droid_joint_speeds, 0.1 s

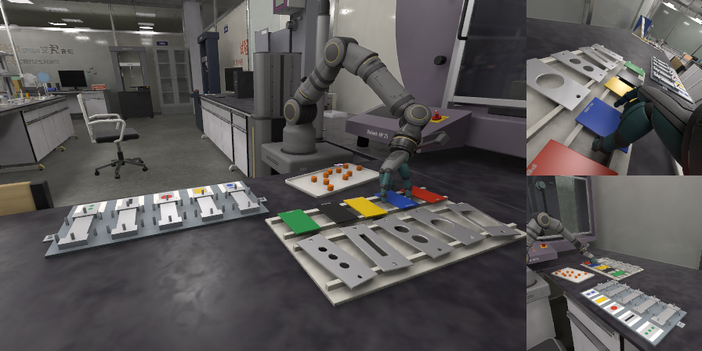R joints -13 35 1 96 126 -55 -35, 558 1 827, 34 -1 -94, 0 -100 1, 46, tips 12 0 104, 13 79 105, 5 37 63. Torso joints 458. Base. Camera 1009 -529 1112, -87 34 -35, 37 93 -1

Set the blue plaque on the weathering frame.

[0.00, 0.00, 0.00, 0.00, 0.00, 0.00, 0.00, 0.43, 0.000, 0.000, 0.000, 0.000, 0.000, 0.000, 0.000, 0.000, 0.000, 0.000, 0.000, 0.000, 0.00]
